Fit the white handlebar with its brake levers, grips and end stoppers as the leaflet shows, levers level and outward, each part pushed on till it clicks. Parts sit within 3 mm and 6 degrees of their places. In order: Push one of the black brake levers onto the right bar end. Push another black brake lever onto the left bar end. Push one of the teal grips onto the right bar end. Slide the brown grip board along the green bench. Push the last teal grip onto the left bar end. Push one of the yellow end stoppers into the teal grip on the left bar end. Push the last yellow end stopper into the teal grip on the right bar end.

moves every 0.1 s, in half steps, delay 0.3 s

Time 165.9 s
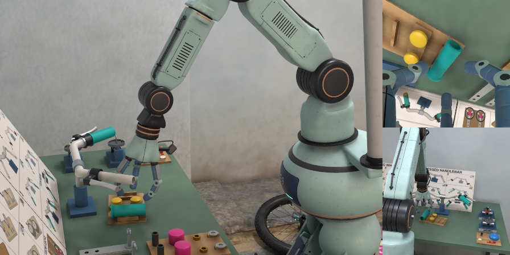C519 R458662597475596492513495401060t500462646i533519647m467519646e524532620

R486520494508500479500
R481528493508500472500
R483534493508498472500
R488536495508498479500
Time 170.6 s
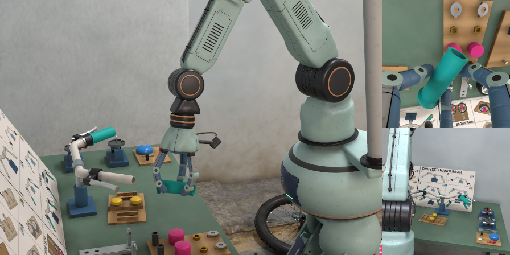C519 R486649572489597478475476406041t500471647i523514647m475515646e539521617

R485496498
R492500502498500501500
hold
hold
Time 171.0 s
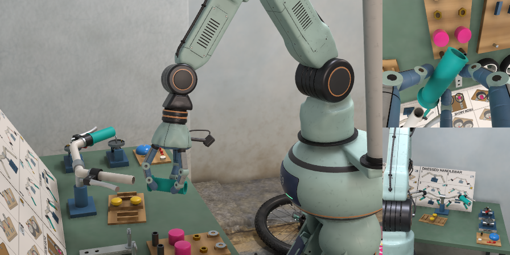C519 R480645567488596474469471409041t500471647i523514647m475515646e539521616

hold
R492500502
R485500505
R475500508
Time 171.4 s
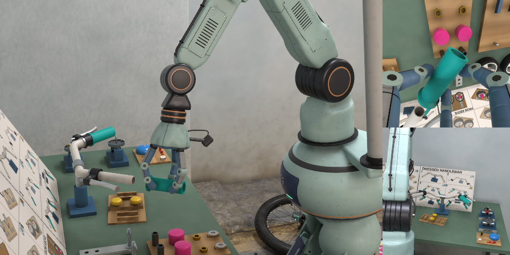C519 R480645567487596473469471409041t500471647i523514647m475515646e539521616

R468500510
R466498511
R469498510
R477500507
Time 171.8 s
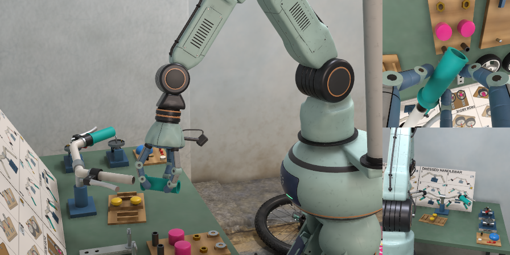C519 R475645569488596473469471409041t500471647i523514647m475515646e536523617

R483500507
R487500506
R492500502
hold
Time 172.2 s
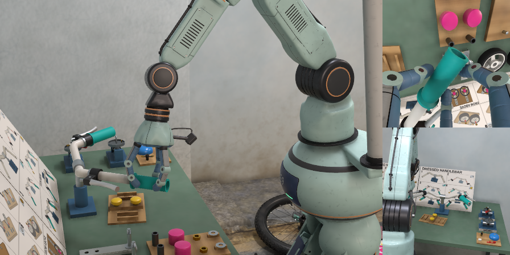C519 R469645571488596473469471409041t500471647i523514647m475514646e534524617

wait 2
Rt500504499i496497499m504498499
R498500501t500506498i493496497m506496498
R496500501t500507498i493496497m507496498
R490500503i494496498
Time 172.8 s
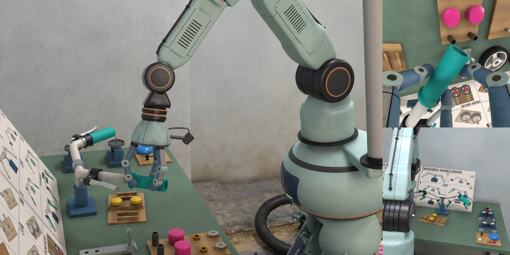C519 R468645571487596473469471409041t500471647i523514647m475514646e533525617

R487500504
R483500505
R487500504
hold
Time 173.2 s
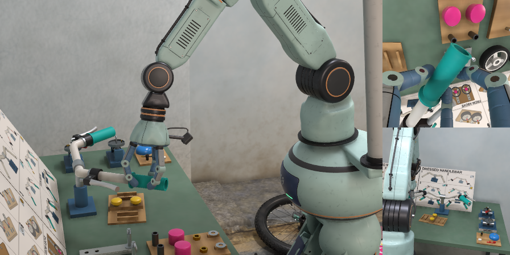C519 R467645572487596473469471409033t500472647i518513645m480513645e532525617

hold
hold
R490500503
R479500507
R464500513
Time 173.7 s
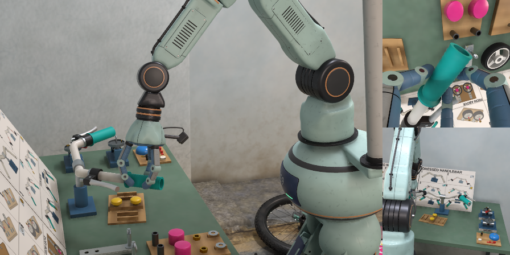C519 R465645572487596473469471409034t500472647i518513645m480513645e531526617

R453498517
R447500517
R448498516
R461498514
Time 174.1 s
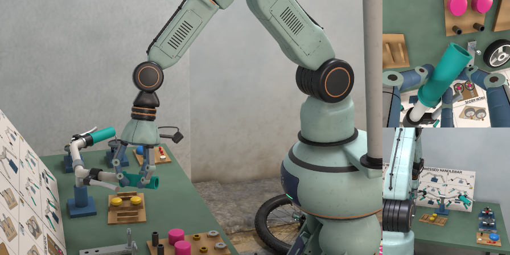C519 R461645574487596473469471409034t500471647i518513645m480513645e529528618

R473498508
R487498504
hold
hold
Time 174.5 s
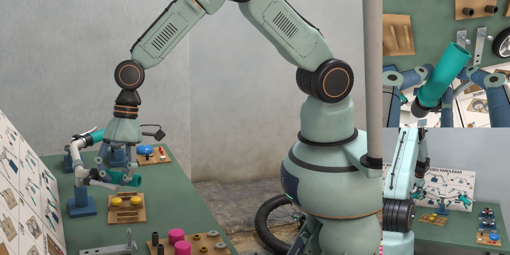C519 R450645578488596473469471409034t500471647i518513645m481513645e523533619

R494498502t500510497i494494497m505495498
R490498503t500519492i483488490m516489491
R485498505t500529486i472482480m527483482
R481498506t500532484i471481478m527482479
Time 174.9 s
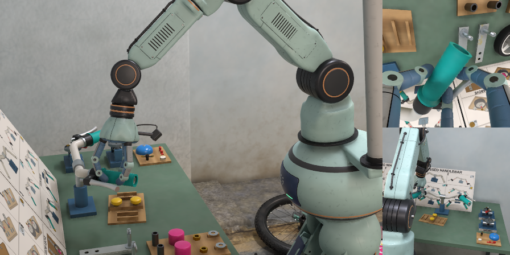C519 R448645578487596473469471409034t500471647i518513645m481513645e523533619

R477496507t500533484m523482482
R476494510t500533483i482482485m517483486
R478492509i482483484
R483492507
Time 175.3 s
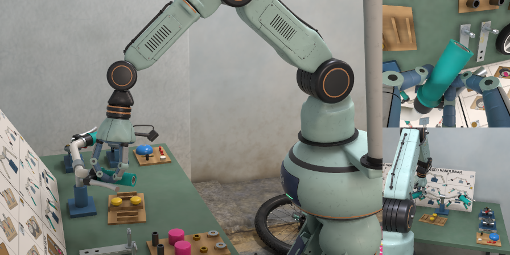C519 R446646578488596474469471409019t500472647i506510640m494511640e521535619

R493490504
R503490501
R506492500
R510492499
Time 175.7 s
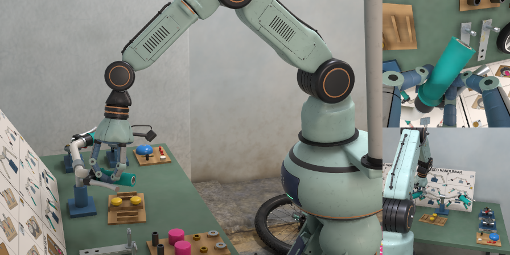C519 R446646579488596473468471410019t500472647i506510641m495511640e520535619

R510492499i482482484m516483485
hold
hold
R506492500t500529486i485487487m515487488
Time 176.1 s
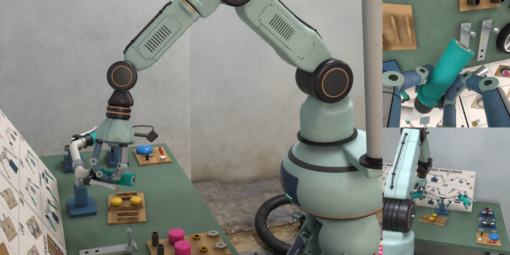C519 R446646578487595473469470410019t500472647i505511641m494511641e522534619

R504492501t500515493i499496497m502495497
R504492501t500499499i517506505m484505505
R503492501t500493500i523509506m478509506
Rt500493500i526510506m476509506
Rt500494500i516503503m484504503
Rt500497500i507499501m494500501
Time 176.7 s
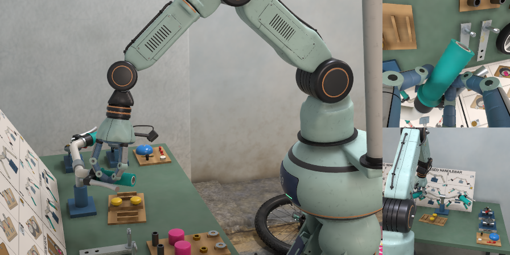C519 R446646578487595473469470410023t500471647i507512641m491512641e522534619

Rt500500499i501498500m497499500
Rt500502500m496499500
R501496502
R501490504
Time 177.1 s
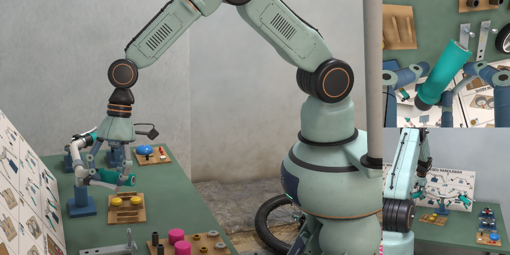C519 R447644578487596473469471409055t500464647i531518647m472518647e522533619

R503478510503498501500m496499500
R507468517504494505500m498500500
R513466529509486514500m500501500
R518474543517476522500t500504500i495497500m505499500
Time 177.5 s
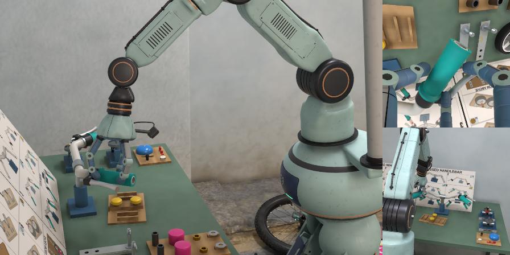C519 R447642579487596474470471409055t500465647i531518647m469517647e523532620

R523496554525464528500
R526518563530454530500m504498500
R527538571532446521500t500503499i496498498m504498499
R526554576532440509500t500501500i500500499m502499500
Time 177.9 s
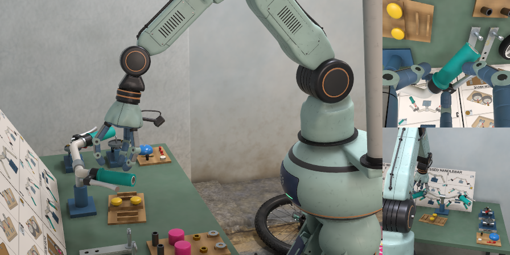C519 R451637589476595482491479403049t500468647i528516647m471517647e531524623

R522566571528444495500i501500500
R519572561525448486500
R513568548520458483500
R507558536514470483500
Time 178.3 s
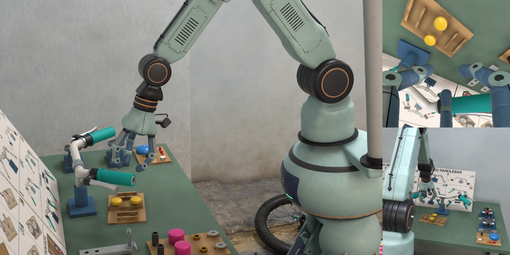C519 R456648605474596492534501406044t500470646i526515646m474515646e531524626

R505542522507484489500
R501526510503494495500
R501512502
R500504500
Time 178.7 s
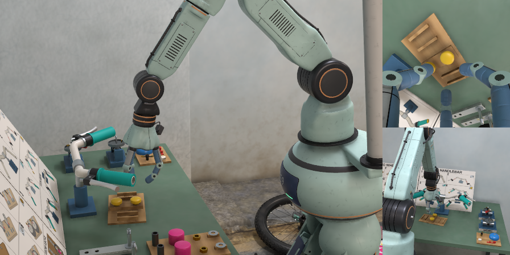C519 R458660613485599497556505417045t500470647i527515647m474515646e523530627

hold
hold
R497506499503500495500
R493516498503500489500
R489528497503500484500
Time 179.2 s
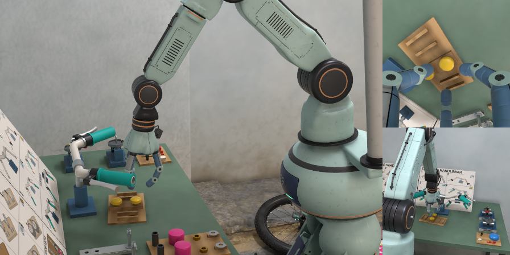C519 R458663613487599497557505418045t500470647i527515647m474515646e521533627

R489536497503500482500
R492540496503498489500
R497538499501500496500t500505500i496498500m504498500
R500526500
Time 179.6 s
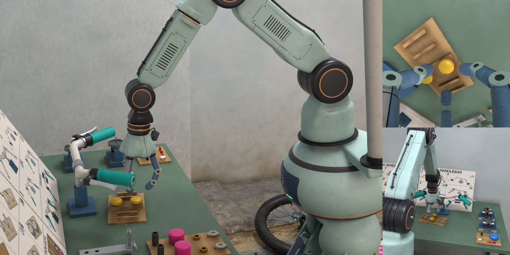C519 R457666613494600499557503418045t500470647i527515647m474515646e517537626

R500518500500500500500t500505500i496498500m504498500
Rt500505500i496498500m504498500
Rt500505500i496498500m504498500
R500500500t500505500i496498500m504497500
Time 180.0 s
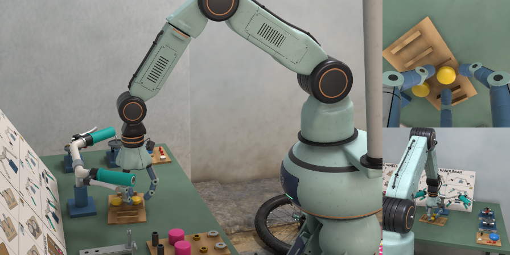C519 R457674613500600500557500418038t500474647i524514647m477514647e511544624

Rt500505500i496498500m504497500
Rt500501500i496497500m504497500
Rt500505498i493496497m506496497
R500500500t500517491i480488488m520489488
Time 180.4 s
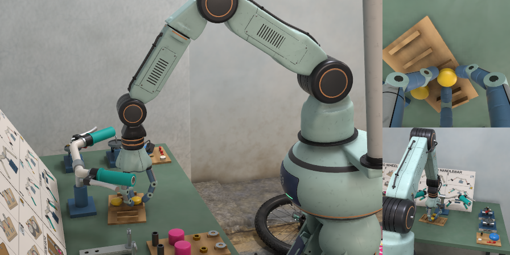C519 R457675613500600500557500418028t500479647i520512647m481511647e511545624

R500494500t500527484i469482477m531483477
R500486500t500529482i466481474m533481474
R505472496507498502500t500528483
R513460489514496504500
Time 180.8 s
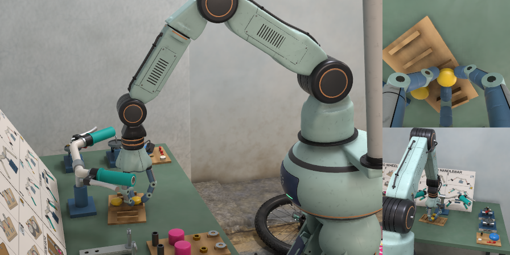C519 R457675613500600500557500418024t500481646i518510646m483510646e511544624

R526452477526492509500t500527484
R534448468536488514500i467480474
R540448460543484522500
R544456453547480529500
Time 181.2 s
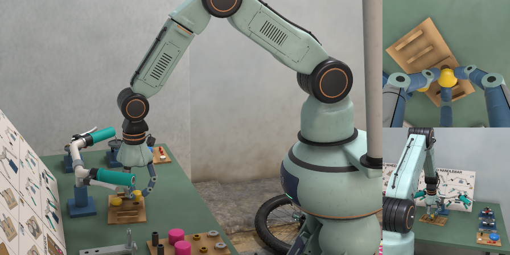C519 R459668611497600507559508420023t500482645i518511646m483510645e517538621

R537466451543476537500
R531474451539472544500
R525482452535470550500
R520488452531472553500
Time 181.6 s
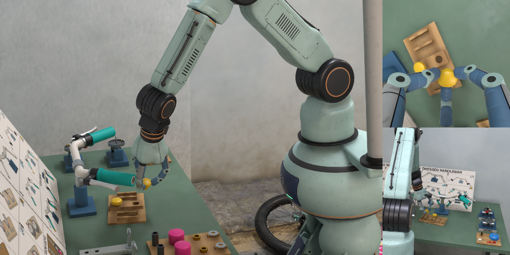C519 R466658604480592533564537433023t500482646i518510646m483510645e526532611

R519488448526474555500
R519486442520476559500
R520486437513480563500
R518486436508482565500
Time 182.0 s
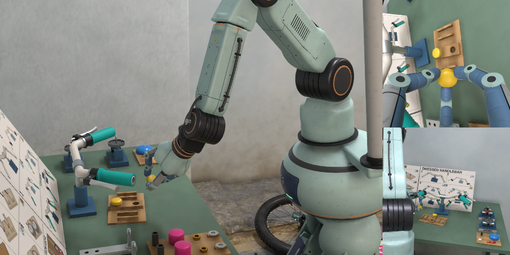C519 R471653594443568546555574460023t500482646i518510646m483510645e534534597

R511486442504486560500
R503488451502488552500
R496492466500490540500
R490496482500492527500
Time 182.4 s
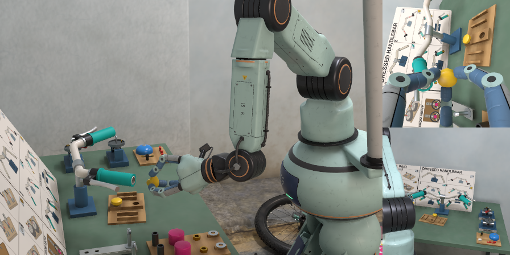C519 R474648578411525539516596476023t500482646i518510646m484510645e537550576

R488498495500496515500
R488500502502500506500
R492500502
hold
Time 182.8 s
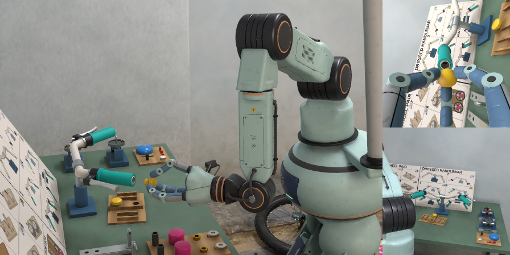C519 R473646571406502533494597475023t500482646i518510646m484510645e536559571

hold
R494500502
R487500504
R479500507
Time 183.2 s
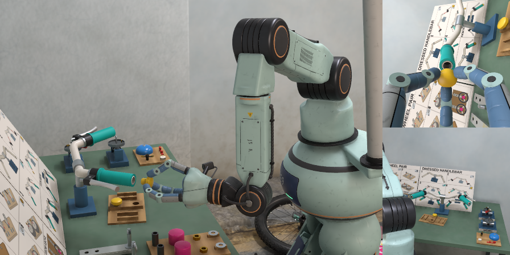C519 R472645572406499533491597476023t500482646i518510646m484510645e535560571

R475500508
R479500507497502499500
R485500505
R489500505500500500500
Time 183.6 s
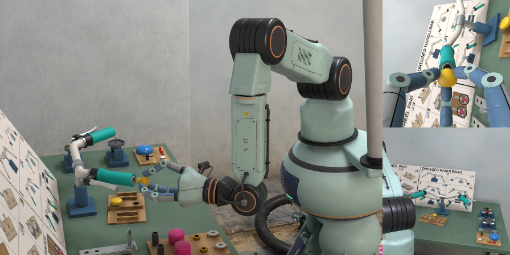C519 R468645573406499533491597476023t500482646i518510646m484510645e534560572

R493500504i466481473m532481476
R496500501
hold
hold
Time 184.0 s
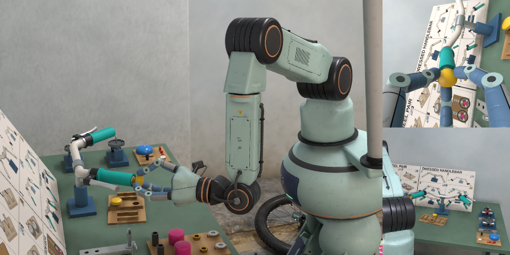C519 R465645574406500534491597476023t500482646i518510646m484510645e531560574

R494500502
R490500503
R485500505
R481500506
R479500507
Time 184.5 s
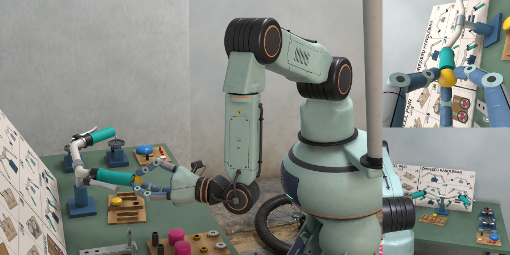C519 R465645574406500533491597475023t500482646i518510646m483510645e531560574

R473500508
R469500510i467481476m532481476
R468500510
R469500510
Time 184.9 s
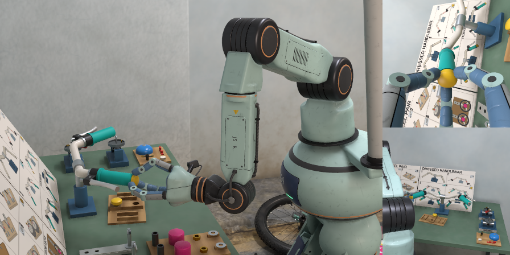C519 R463645575406500533491597476023t500482645i518510645m484510645e529561575

R475500508
R487500504
R498500501
R504500499
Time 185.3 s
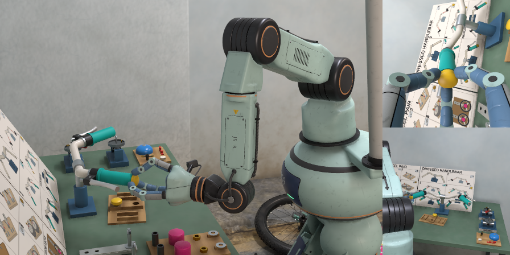C519 R462645575406500533491597476023t500483645i519511645m484510644e529561575

R508500498
R508500498
hold
hold
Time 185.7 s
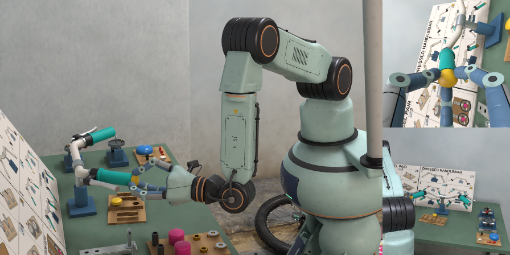C519 R463645575406500534491597475023t500483645i519511645m484510645e530560575

R504500499t500514493i481489490m518489490
R502500499t500501500i499500500m501500500
R500500500t500498500i502501500m498501500
R498500501t500496500i503502500m497502500
Rt500492500i505503500m494503500
Rt500491500i506504500m493503500
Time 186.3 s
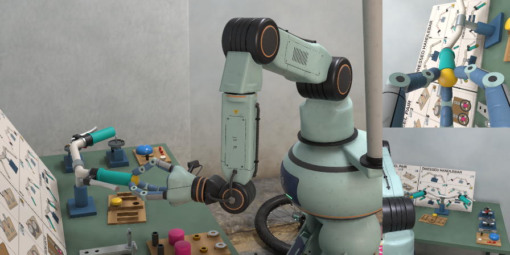C519 R463645575406500533491597475025t500481646i519511646m483511646e530561575

Rt500494500i503502500
Rt500498500
Rm499500501
R506500498t500500501
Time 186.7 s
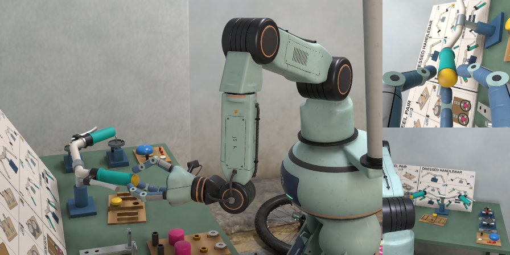C519 R463645575406500533491597475040t500472646i525514646m477514646e530561575

R511500496
R520498496495500497500
R526496496487502493500t500498500i501501500m499501500
R528492504477504486500
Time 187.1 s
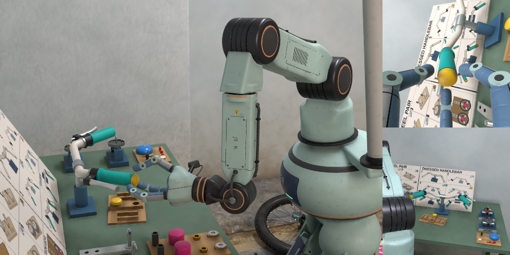C519 R464645574406500533491597476042t500471647i526515646m475514647e530561574

R525488513464508480500
R516484524450516474500
R508482533440522469500
R502480539436530463500
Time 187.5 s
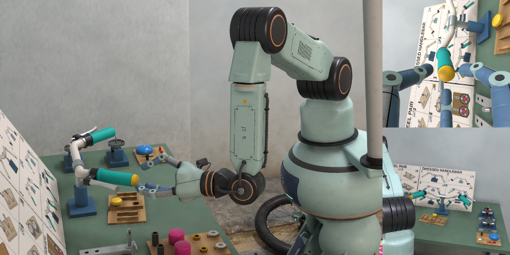C519 R470644575407515535499591459045t500469647i526515646m474515647e535551577

R497482543434536464500
R490486543435544468500
R486492542439548471500
R481498540440552475500
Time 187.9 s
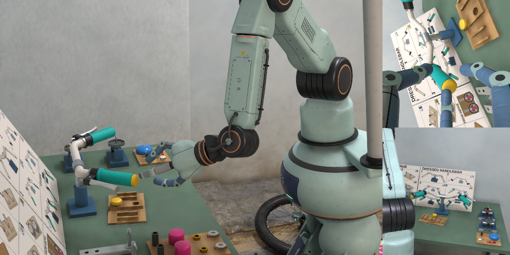C519 R471642582421549537506566425045t500469647i527516646m474515647e539535590

R477504541443558480500
R473508542447562483500
R471512542449564485500
R469518541452566488500
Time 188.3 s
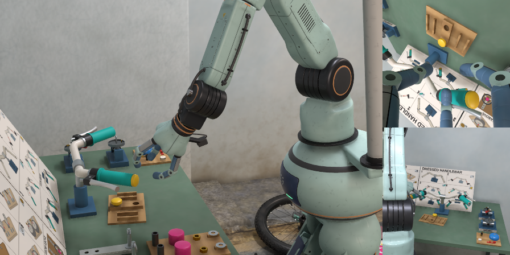C519 R468641592447579531482525405045t500469647i527516646m474515647e541523607

R465526542455568491500
R461534542457568497500
R458540538456568501500
R456546535458566501500
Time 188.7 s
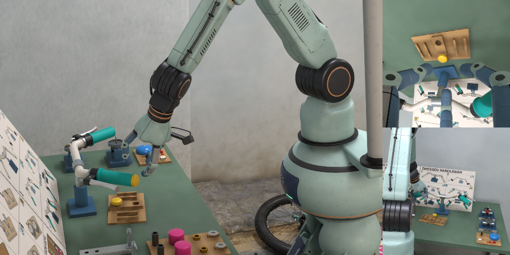C519 R462645601468593519438495422045t500469647i527516646m474515647e536523616

R458548532465558501500
R462546527471548501500
R472538519479534500500
R485530511487520500500
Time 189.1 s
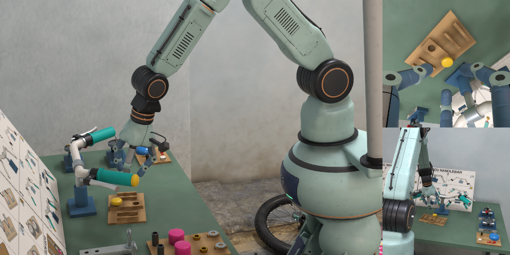C519 R453655609475597503408477467045t500469647i527516646m474515647e527528623

R490520503494508500500
R498510501498502501500
R500504500
hold
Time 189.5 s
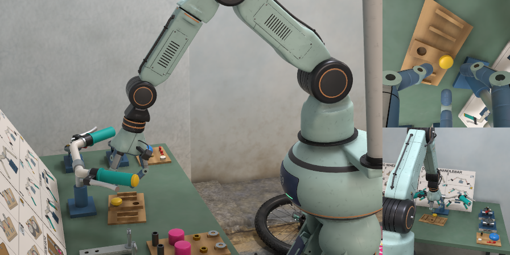C519 R447663612475597495404475492045t500469647i527516646m474515647e518535626

hold
R497502499500500494500
R495506497502500487500
R488514495504500480500
R482518495506500473500
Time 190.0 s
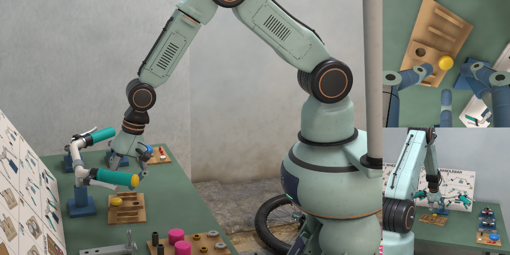C519 R447663612475597495404474492045t500469647i527516646m474515647e518536626

R484524497506500473500
R489528497504500478500
R493532498502500487500
R497534499t500505500i497498500m505497500
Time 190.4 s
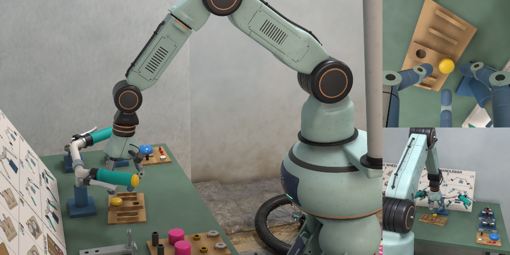C519 R445666611489599498401489492045t500469647i527516646m474515647e513542625

R499526498
R500516500t500505500i497498500
Rt500505500i496498501m505497500
R500502500t500505500i497498500m505497500
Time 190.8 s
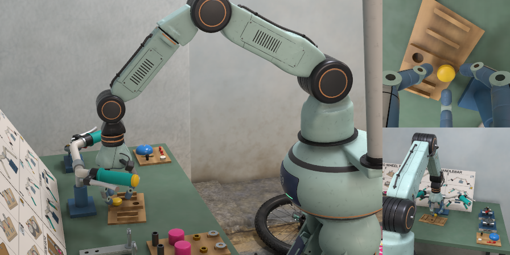C519 R444674611500600500400500491041t500472647i525515646m476514647e507552624

Rt500505500i496498500m505497500
Rt500505500i495497500m505497500
Rt500500499m501499500
Rt500499499i496497500m500499499
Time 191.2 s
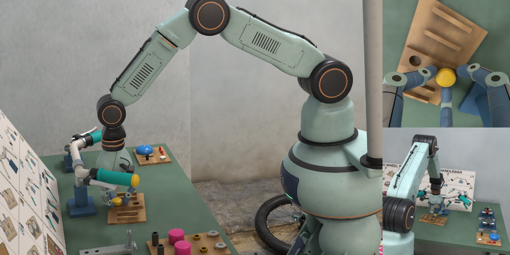C519 R444675611500600500400500491030t500478647i522513647m481511647e506552624

Rt500509497i492495496m510493495
R500494500t500520492i480489488m524486486
R501486502t500524489i475486484m529484482
R504476511496500499500
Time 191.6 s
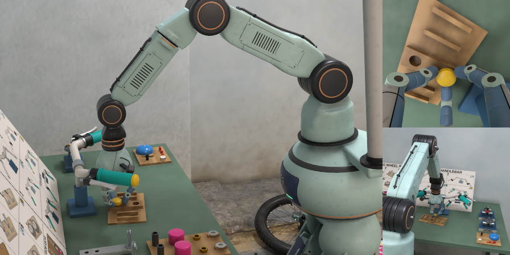C519 R444675611500600500400500491028t500477647i518510647m482511647e506552624

R507468523491500499500i476486484m527483482
R514462544484500497500
R520460565475500495500
R524462585466500498500t500523488i474486483m528482481
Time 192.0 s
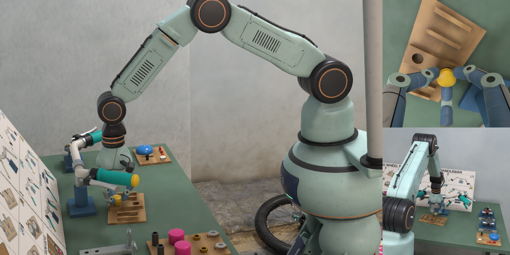C519 R444671612500600498400500491023t500481646i518510646m484511647e508548626

R527466599460500500500t500525486i471484480m531480477
R525470607454500508500t500528483i468483476m534479473
R519470607452502519500t500529482i467482474m535478471
R513470607449504533500i467482475m535478472
